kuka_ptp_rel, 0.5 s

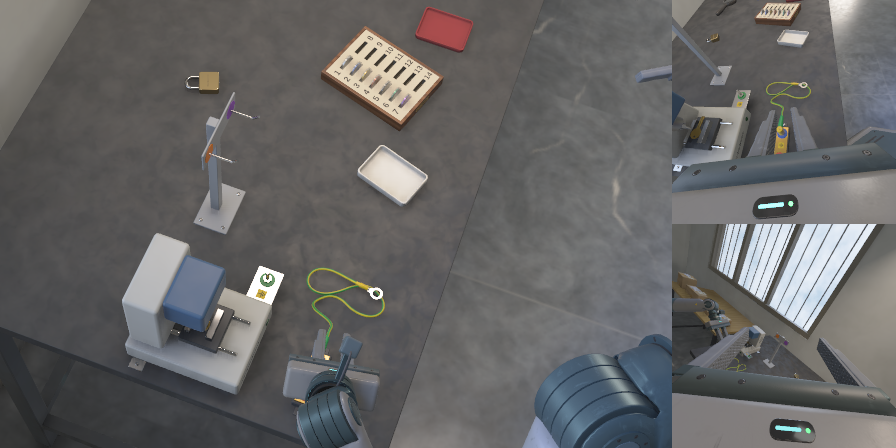R joints 41 21 -9 113 -80 75 -47, 574 -48 501, 9 99 -7, 95 -6 32, 128. L joints -28 19 35 132 -122 74 -37, 392 407 101, 67 -28 -69, -43 -90 -5, 26. Torso joints 825. Camera -175 700 1671, 43 -20 -88, -30 -95 7

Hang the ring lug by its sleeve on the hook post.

R: PTP_REL {A1 -0.01, A2 0.02, A3 0.01, A4 0.06, A5 0.00, A6 -0.01, A7 0.04}
L: PTP_REL {A1 8.32, A2 10.30, A3 -8.99, A4 -8.13, A5 7.91, A6 5.74, A7 -10.44}
